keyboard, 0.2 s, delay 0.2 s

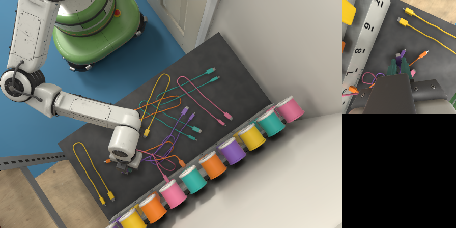R -149 1059 -82, -7 93 -37, -95 5 31, 15. Base. Camera 1124, 0 100 10, 100 0 0

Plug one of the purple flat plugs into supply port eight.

> d4 f1 s1 k1 q8 j1 x15
